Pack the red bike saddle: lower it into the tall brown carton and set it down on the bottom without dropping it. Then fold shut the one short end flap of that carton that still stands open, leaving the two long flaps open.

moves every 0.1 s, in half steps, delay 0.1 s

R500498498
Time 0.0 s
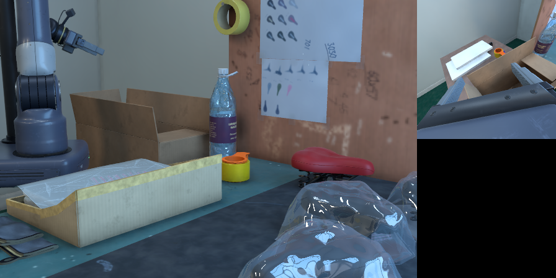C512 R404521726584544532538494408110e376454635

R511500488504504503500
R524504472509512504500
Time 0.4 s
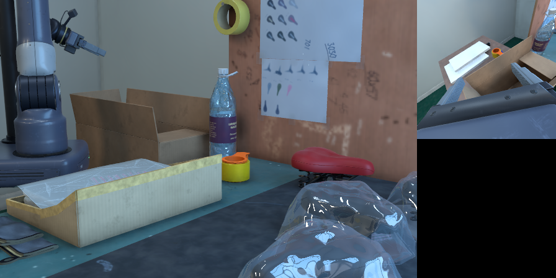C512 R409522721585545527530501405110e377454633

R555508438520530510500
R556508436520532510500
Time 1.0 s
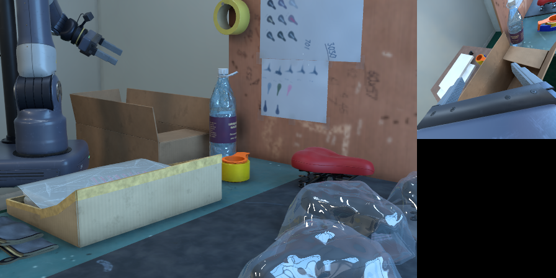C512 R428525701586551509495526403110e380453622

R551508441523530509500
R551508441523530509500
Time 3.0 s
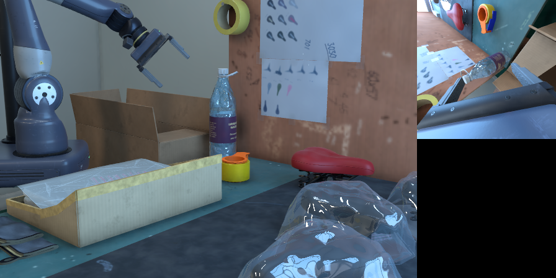C512 R478533649571570489431572510110e371454618

R539506459527528497500
R541508459527528499500
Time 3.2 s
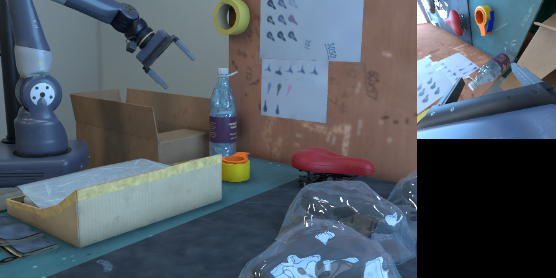C512 R482534645570570489433570525110e373453620

R541508457527528499500
R541510457527528497500
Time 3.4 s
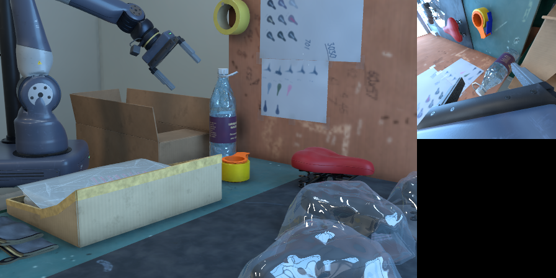C512 R487535641569572489436567539110e376453622

R541510457527528497500
R544512456527528499500
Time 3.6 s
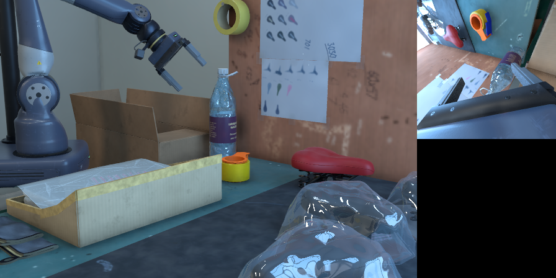C512 R492537636568572489442563552110e379453623

R544512456525528499500
R544512456525528499500
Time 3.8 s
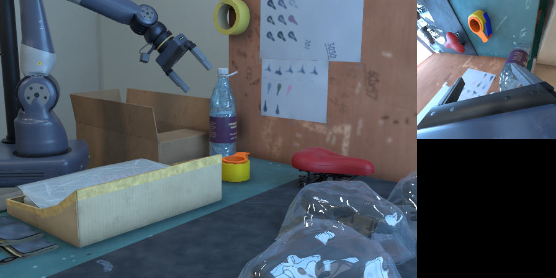C512 R496538632567574489448557563110e384453624

R546514454525530497500
R546518454523530498500
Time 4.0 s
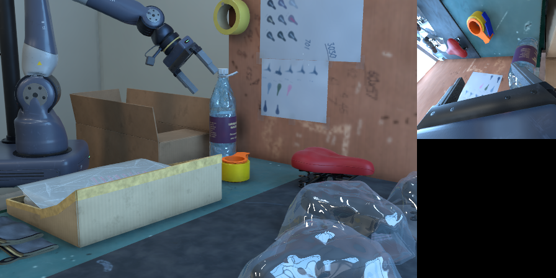C512 R502540627566574489456551574110e389453624

R548520455523532498500
R548518453523532498500
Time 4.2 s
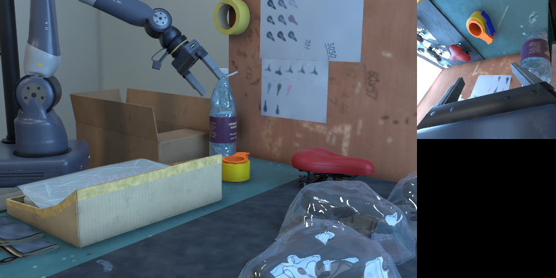C512 R507542622565575488465544583110e396454624

R549520451523530498500
R549522451525530499500
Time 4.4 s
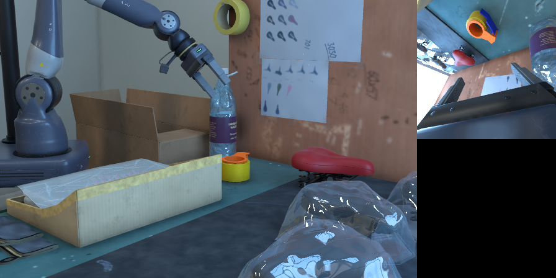C512 R512544617563576487475536590110e402456623

R550522453525530497500
R550520453524530495500
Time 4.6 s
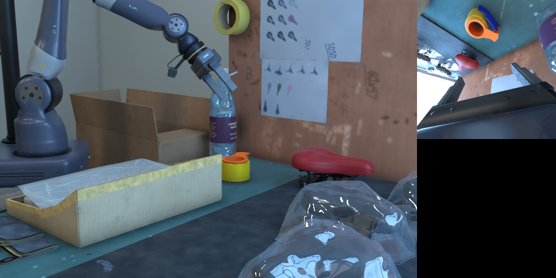C512 R518547612562577487486527595110e408458622

R550520453524530495500
R548522453524528495500
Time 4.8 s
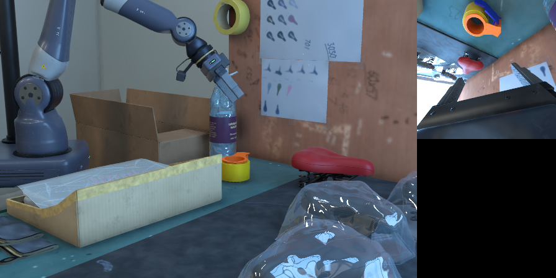C512 R524550607562577487497519598110e414460620

R550522453524528495500
R550520453524530493500
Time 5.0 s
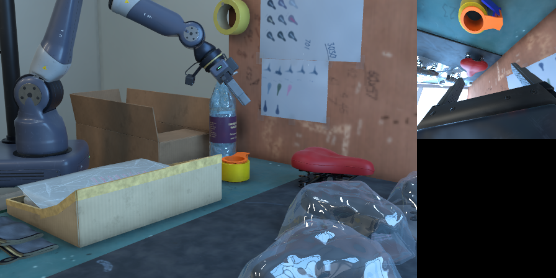C512 R530552602562577487508510599110e420463618

R550520455524528493500
R548520455524528493500
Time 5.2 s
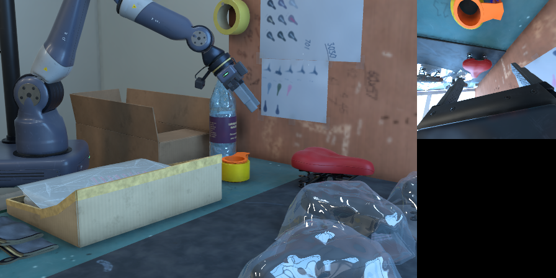C512 R535555597563577488519500598110e426466616

R548520453526528491500
R550520453526528491500
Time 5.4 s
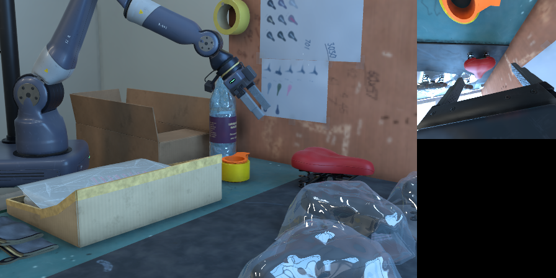C512 R541557592563576488529490595110e431469613

R551520451524528491500
R550520455524528491500
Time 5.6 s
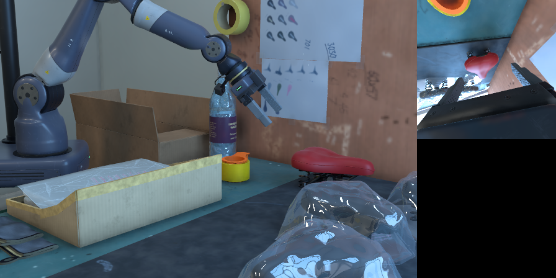C512 R547560587564576489539480590110e436473610

R548518455522528490500
R547516458522526490500
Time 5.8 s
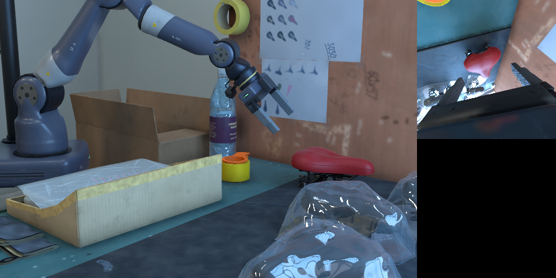C512 R552562582565575489547471583110e440478607

R540514463520522490500
R528510471514514493500
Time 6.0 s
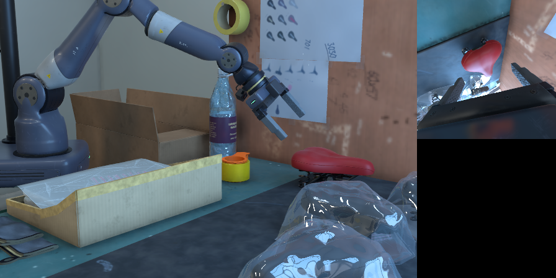C512 R557564578567573489553463576110e444482605

R516504483507508495500
R505500495502504498500
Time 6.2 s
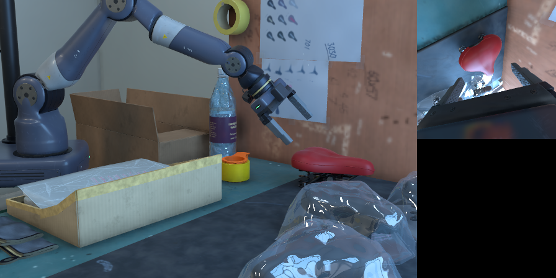C512 R559565576568573489555460573110e445484604

hold
hold
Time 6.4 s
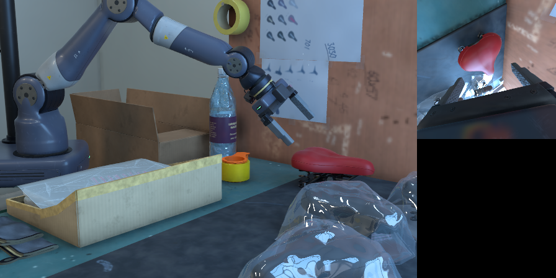C512 R559565576568573489556459572110e446484604

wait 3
R496496499
hold
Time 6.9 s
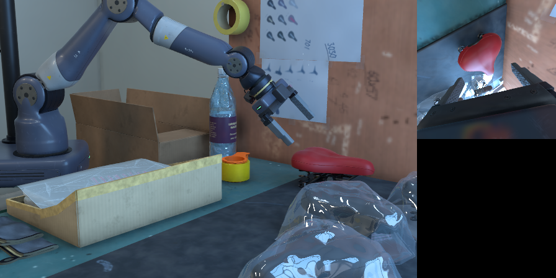C512 R559565576568573489556460573110e446484604

R496496499
hold
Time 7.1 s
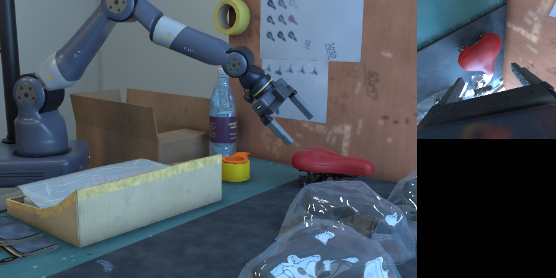C512 R559564576568573489556460573110e445484604

hold
R513504486501500496482
R532510472500500492500
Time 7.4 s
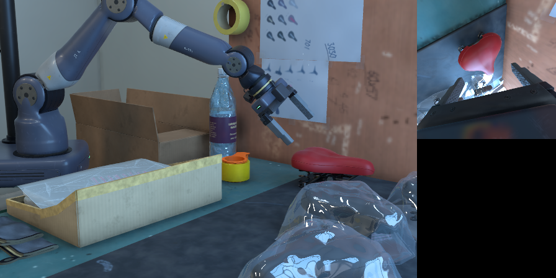C512 R560565575568572489555459573107e446485603

R551516457500500488500
R563518451501500486500
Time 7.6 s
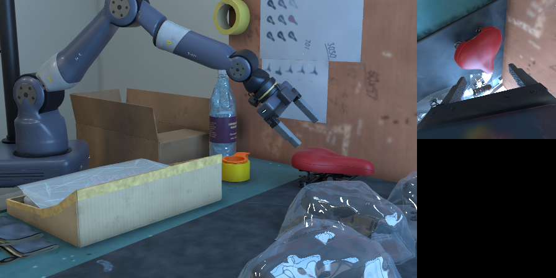C512 R566567571571569489554457572092e450490600

R567528450501500486500
R568536456501502486500
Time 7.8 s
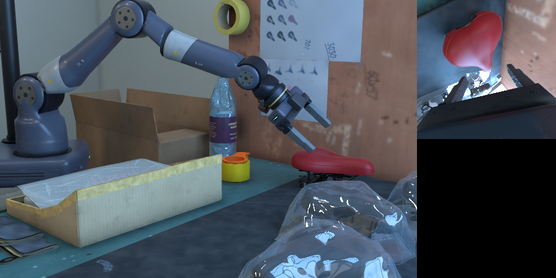C512 R573570565574566489551454572092e454499597

R561544471500502488500
R554548484500500492500
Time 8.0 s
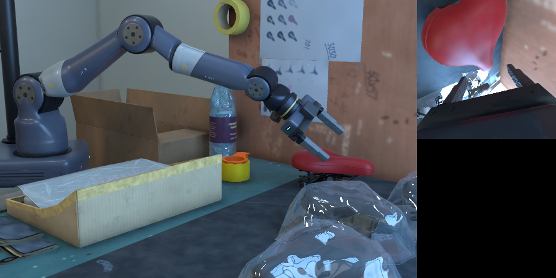C512 R580575562577563489550451572092e459509595

R543542490499500494500
R531530496
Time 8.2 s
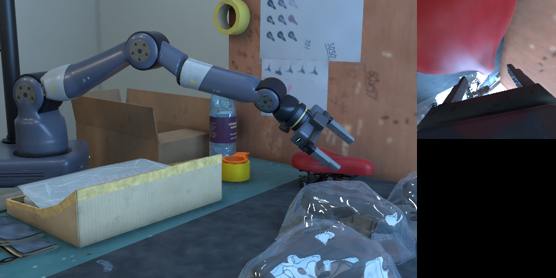C512 R585580561578561489549450572092e462518594

R523520498
R519516498
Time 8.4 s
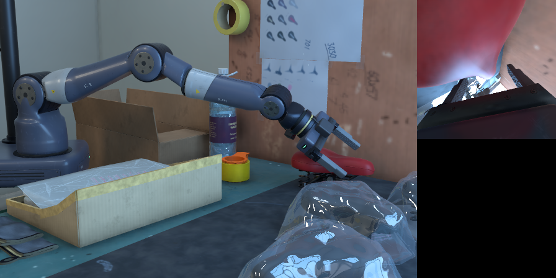C512 R588583561578561489549450572092e464524594

R517514497
R515512499
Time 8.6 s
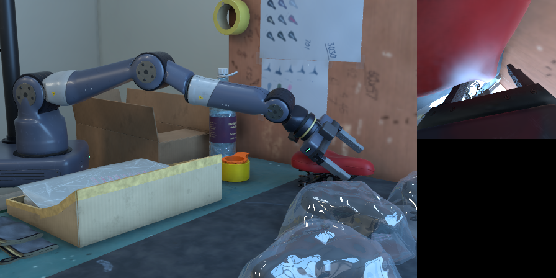C512 R590584560578561489549450572092e465530593

R508506500
hold
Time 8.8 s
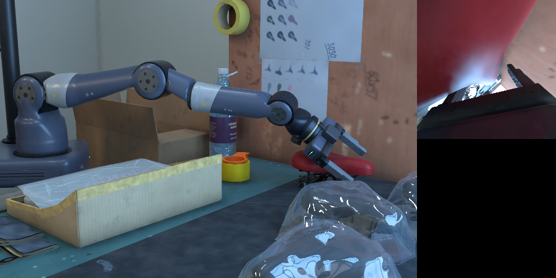C512 R591585560578561489549450572092e465534593

hold
R498498500500500498460
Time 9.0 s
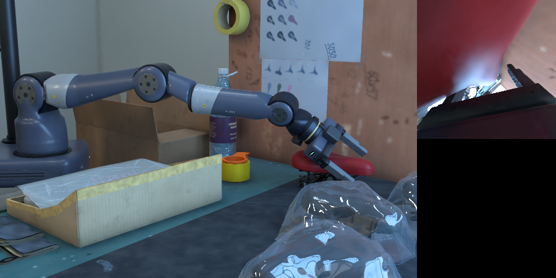C512 R591585560579561489549450572092e465534593

R498498500500500498460
R498498500500500500460
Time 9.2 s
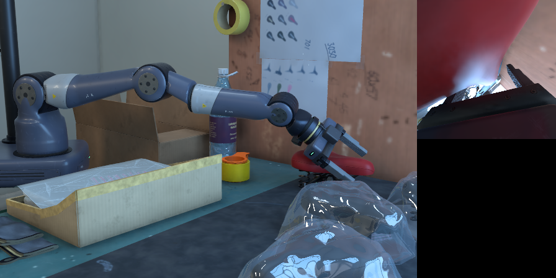C512 R591586560579560489548450572081e465534593

R498496502500500500460
R498498502500500500460
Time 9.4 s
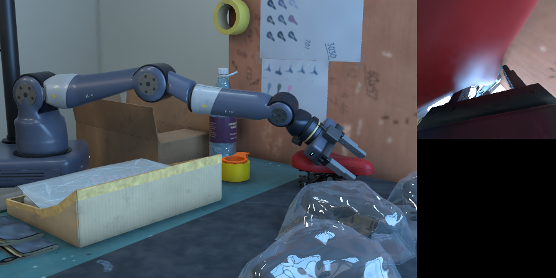C512 R591585560579561489549450572063e465534593

R498498502500500500460
R498498500500500500460
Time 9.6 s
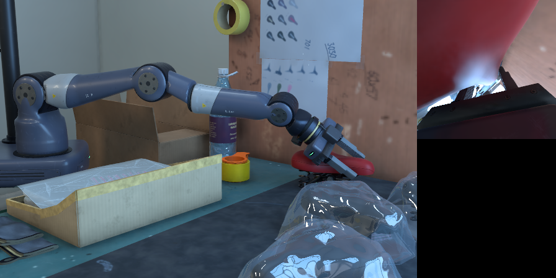C512 R591585560579561489549450572054e465534593

R498498500500500500490
R498498500500500500490
R498498502500500500490
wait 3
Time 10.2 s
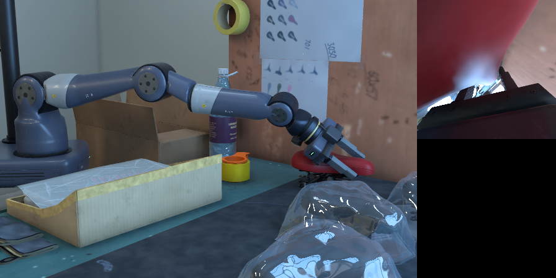C512 R591585560579561489549450572054e465534593

hold
R495492495500506500500
R489488485500512500500
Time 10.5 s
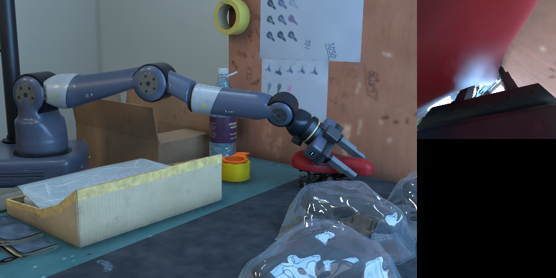C512 R591585560578561488550450571054e465533594

R482484478500520500500
R477486473500526500500
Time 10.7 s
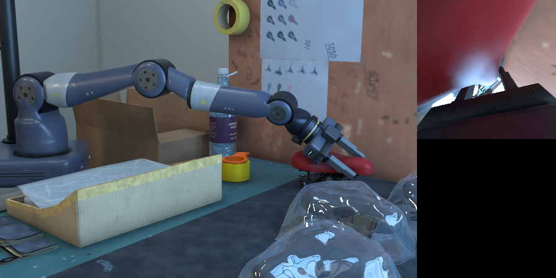C512 R589584557578561482554450567054e465529594

R473490470500530500500
R468490467500534500500
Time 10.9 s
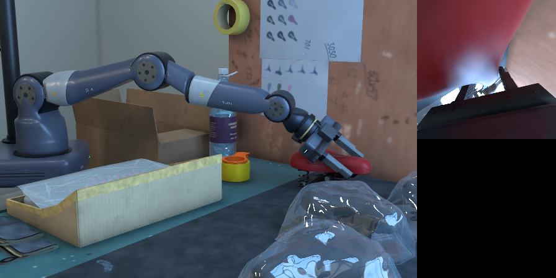C512 R587583554575560474561450561054e464525595

R464494466500536500500
R462496468500536500500
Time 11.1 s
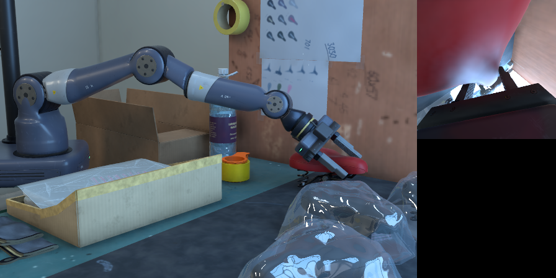C512 R583583550571560464569450552054e464522596

R459498469500534500500
R457498471500536500500
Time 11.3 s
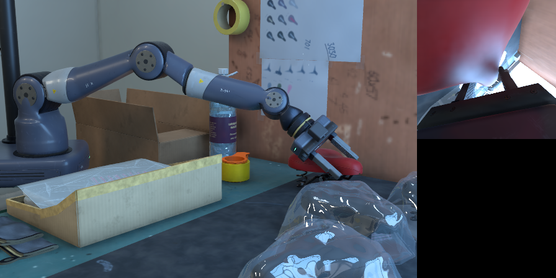C512 R579583547566560455575450543054e463519597

R456498473500536502500
R456498475500536502500
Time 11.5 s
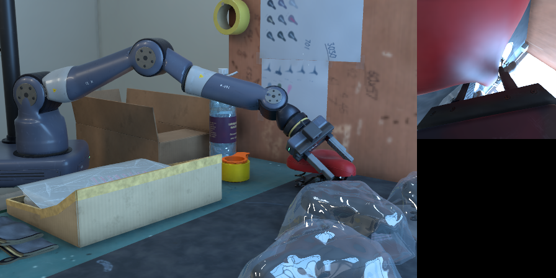C512 R575583544559561446581450532054e463518598

R454498476500536500500
R452496476498536500500
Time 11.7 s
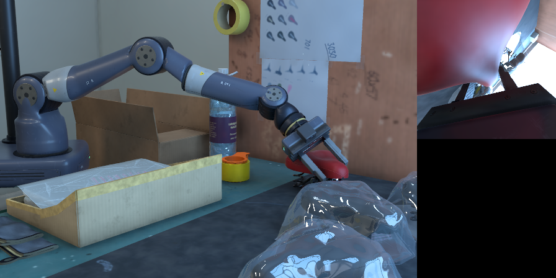C512 R570583541551561439584450521054e463517599

R451496480500536500500
R452498484500536500500
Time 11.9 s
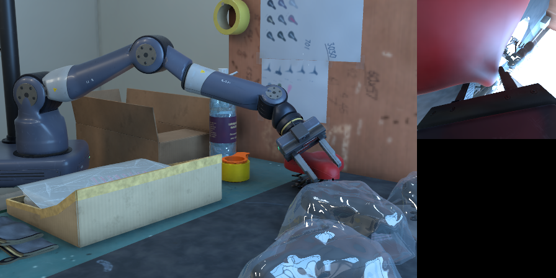C512 R565583539542561433586450509054e463516599

R451498488498536500500
R449498490498536502500
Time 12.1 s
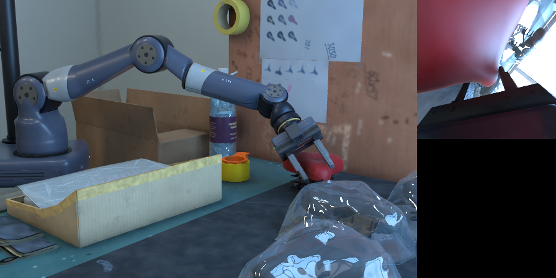C512 R560582537533560427586450497054e464517600

R449498492500536502500
R448498494500536500500
